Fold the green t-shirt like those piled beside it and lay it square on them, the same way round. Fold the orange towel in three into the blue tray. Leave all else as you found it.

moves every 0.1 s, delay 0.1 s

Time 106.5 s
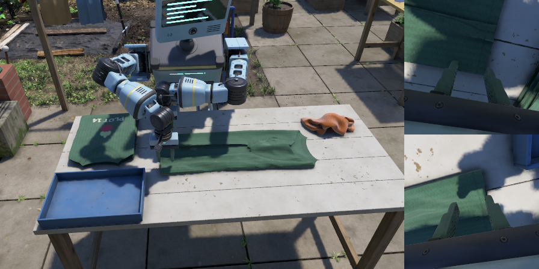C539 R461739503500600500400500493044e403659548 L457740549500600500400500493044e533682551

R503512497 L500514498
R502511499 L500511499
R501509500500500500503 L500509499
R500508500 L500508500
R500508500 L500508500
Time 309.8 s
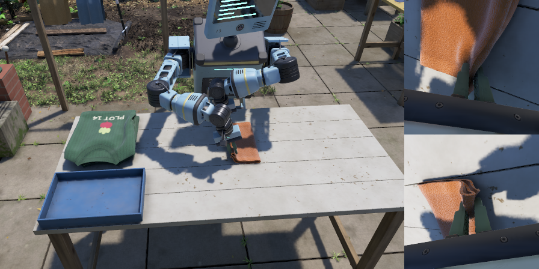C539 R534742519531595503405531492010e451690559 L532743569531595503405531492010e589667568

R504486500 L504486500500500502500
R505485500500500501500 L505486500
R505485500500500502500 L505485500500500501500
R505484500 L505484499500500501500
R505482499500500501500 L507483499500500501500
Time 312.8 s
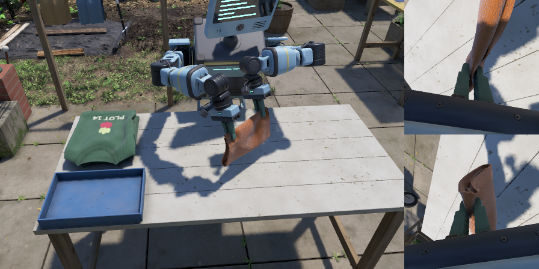C539 R527700493529591472435541565010e457667561 L562701528529591471435541565009e616654576

R495496489498512498500 L507495473497512498500
R494497489498512498500 L506495473497512498500
R495497489497511498500 L505496473497511498500
R495496489497511499500 L505497473497511498500
R496496489498511499500 L504497473497511498500
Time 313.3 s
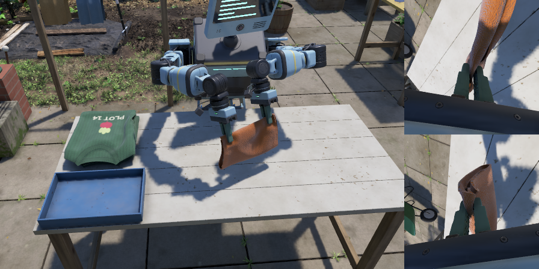C539 R524698486525589461453546575010e457666561 L566699513525589461452546575009e617656576

R497497490497510499500 L504497474497511498500
R497497490497510499500 L504497475497510499500
R496497490498510499500 L503497475497510499500
R497498490498509499500 L502497475497509499500
R497499490497509499500 L502497476497509499500
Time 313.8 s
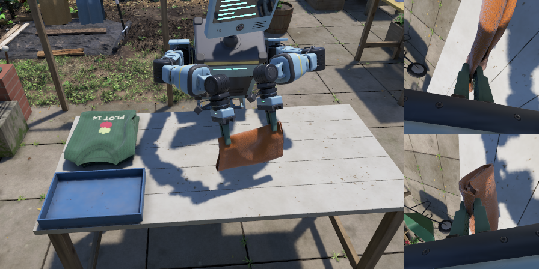C539 R522697481518587453469550581009e460664561 L568698498518586453469551581009e616658574

R498498491497509499500 L502497477497509499500
R498498491498508499500 L501498477497508499500
R498498491498508499500 L501499478497508499500
R498499492498508499500 L501499480498508499500
R499499492498507500500 L501499481498507500500
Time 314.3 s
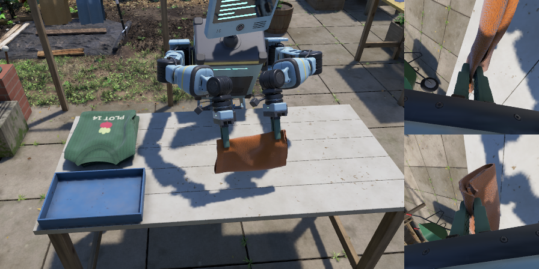C539 R521696475511584447483554582009e463664561 L569697485511584447483555582009e613661572

R499499493498506500500 L500499482498506500500
R499499493498506500500 L500499483498506499500
R499499494498506499500 L500499485498506499500
R500500497 L500499491
R500500499499501500500 L500499498499501500500
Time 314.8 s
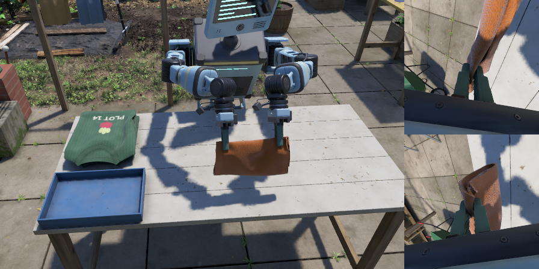C539 R520695471505582443493557582009e468664561 L569696475505582443493557582009e608664570

hold
L501500500
hold
hold
hold
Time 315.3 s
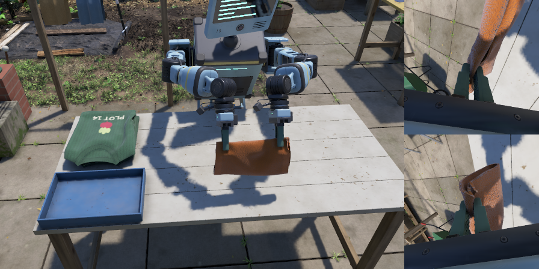C539 R520695471505582443493558581009e468664561 L569696475505582443493557582009e608664570

R500500500
hold
hold
hold
hold
